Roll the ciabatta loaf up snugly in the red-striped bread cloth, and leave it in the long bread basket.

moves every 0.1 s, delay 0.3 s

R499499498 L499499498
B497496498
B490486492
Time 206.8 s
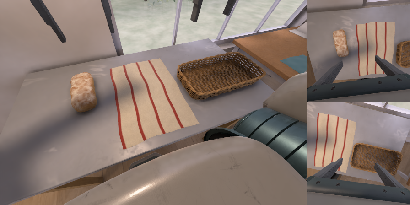C556 R550538361500600500592500539128e620493319 L451541337500600500592500539128e389489281

R502499498 L502499498 B480473485
B473462479
B469457476
B469458476
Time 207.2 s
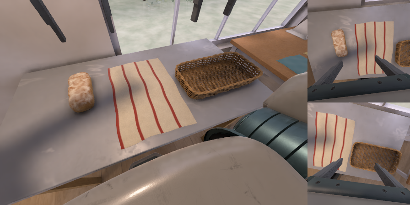C556 R550538361501600500592499539128e622493318 L452542337501600500592499539128e391489280

B474465480
B483477487
B493490495
hold
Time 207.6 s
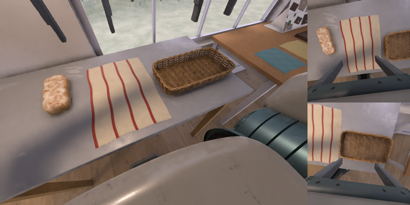C556 R549538361499600500592501539128e618493319 L451541337499600500592501539128e387489281

hold
hold
hold
hold
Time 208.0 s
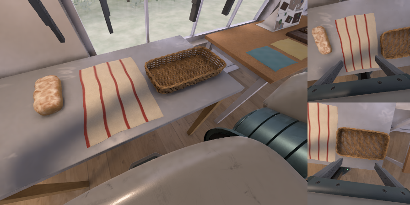C556 R549538361500600500592500539128e620493319 L450542337500600500592500539128e389489281

hold
hold
hold
hold
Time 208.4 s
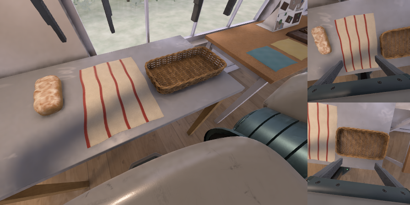C556 R550538361500600500592501539128e619493319 L451541337500600500592500539128e389489281

hold
L498500498
L486508498500499500500
L470517497
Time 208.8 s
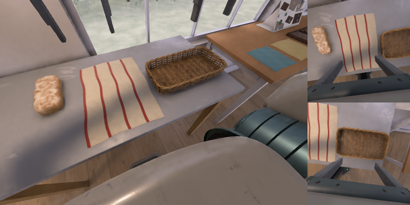C556 R550538361500600500592500539128e620493319 L451541337500600500592500539128e389489281

L452529496500497500500
L439536496500497500500e456527481
L431542495500496500500e452531477
L428544495500496500500e452533474
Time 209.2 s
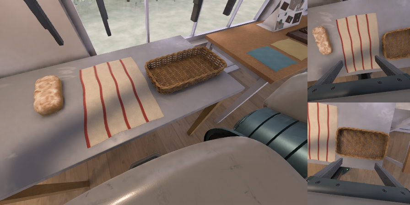C556 R550538361500600500592500539128e619493319 L444546337500600500592500540128e383492279

L426545495500496500500e454535473
L426545494500496500500e457535472
L426545494500496500500e460535471
L426546494500496501500e464535471
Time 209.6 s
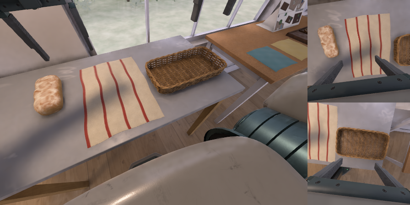C556 R550538361500600500592500539128e620493319 L423559336500600500590500544128e368502272

L425546495501496501500e467536472
L425546495501496501500e471534473
L427544495501496501500e474532473
L431542495500496501500e479529477
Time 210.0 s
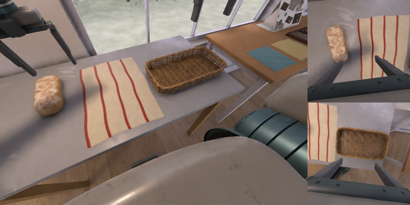C556 R550538361500600500592500539128e620493319 L400574335500600500588500548128e356513262

L440537495e484525482
L451530496500497500500
L468519497
hold
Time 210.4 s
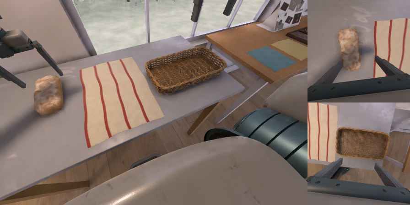C556 R550538361500600500592500539128e620494319 L378588334500600500586500551128e348522254

L494502499
hold
hold
hold
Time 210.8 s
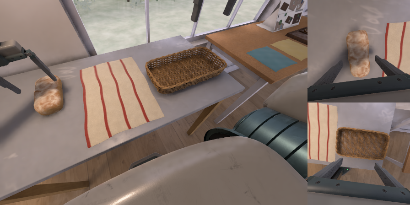C556 R550538361500600500592500539128e620493319 L370593334501600500585500553128e346526252

hold
hold
hold
L501498498
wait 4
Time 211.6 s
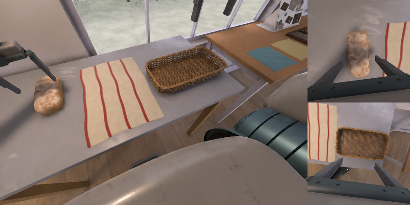C556 R550538361500600500592500539128e620493319 L370592334500600500585500553128e346526252

L500513502500503500500
L500527504500505500500
L500541504500505500500
L500546502
L500541500
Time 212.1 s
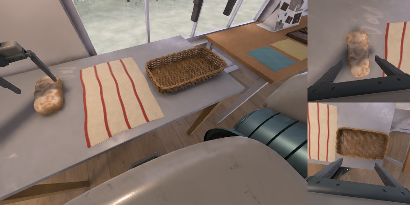C556 R550538361500600500592500539128e620493319 L370595335500600500586500551128e346527252

L500532499
L500520499
hold
hold
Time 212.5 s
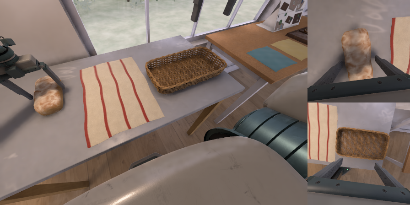C556 R550538361500600500592500539128e620493319 L370609335500600500587500549128e346534254

L500500499500501500492
hold
L501499499500500500492
hold
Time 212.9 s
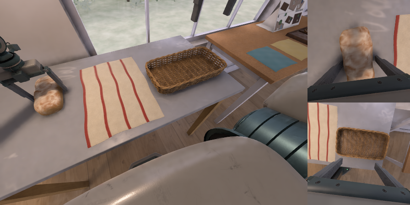C556 R550538361500600500592500539128e620493319 L370611335500600500588500548120e345535254

L501499500501500500492
Le501497501
hold
L500499499500500500492
